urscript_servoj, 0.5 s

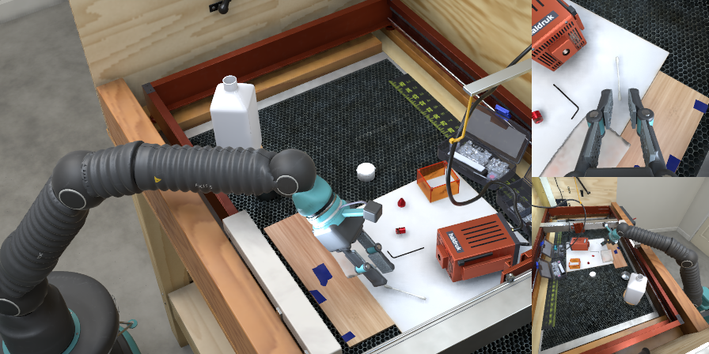R joints 39 29 58 -13 54 -160, 628 -515 823, 38 -54 -75, -82 -57 0, 20. Torso joints 135. Camera 135 -1311 1984, 26 67 -70, 89 -45 -10
servoj([0.6809, 0.5073, 1.0142, -0.2272, 0.9362, -2.7880])
rq_move(202)
set_torso([0.135])

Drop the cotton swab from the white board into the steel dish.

servoj([0.6861, 0.5714, 0.9673, -0.2330, 0.9201, -2.7787])
